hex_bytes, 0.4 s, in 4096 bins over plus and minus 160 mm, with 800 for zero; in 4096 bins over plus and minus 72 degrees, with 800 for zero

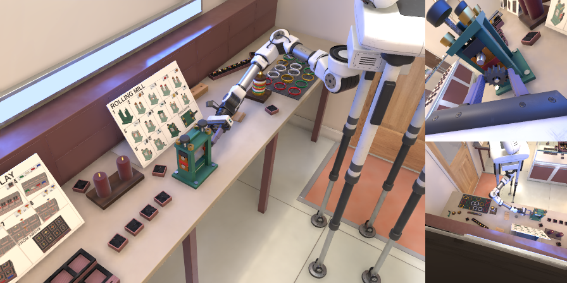R -14 1014 1158, -43 27 -86, -74 44 51, 48. Base. Camera 1110, 0 66 75, 100 0 0

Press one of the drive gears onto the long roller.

81B80486C7FA7F47F9A86800800800
